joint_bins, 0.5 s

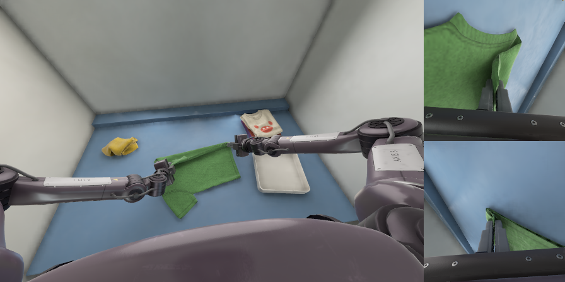R joints 74 53 -123 92 3 -7 -160, 567 -186 28, 59 44 -68, -76 1 -65, 2. L joints 73 46 -129 111 9 -56 29, 488 149 34, 73 -5 -68, 68 20 71, 4. Torso joints 787. Base. Camera 129 -12 689, 59 -9 -81, -16 -99 0

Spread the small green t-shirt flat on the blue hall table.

129 131 128 135 126 118 128 7 128 128 128 128 128 128 128 10 128 128 128 128
